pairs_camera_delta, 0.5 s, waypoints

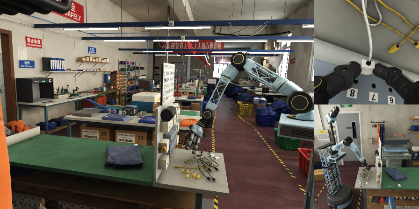R 222 308 1707, -56 83 3, 22 19 -96, 17, tips 0 -20 175, 30 97 175, 0 19 177, -30 95 176. Base. Camera 702, 3 -99 -15

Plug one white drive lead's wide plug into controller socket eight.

position x=-27 y=-29 z=-9 rotation rx=-0.9 ry=+15.0 rz=+4.0 grip=-16 thumb thumb_x=+0 thumb_y=+22 thumb_z=-9 index index_x=+0 index_y=-2 index_z=+1 middle middle_x=+0 middle_y=-31 middle_z=-14 | base forward=+0 left=+0 turn_left=+0.0
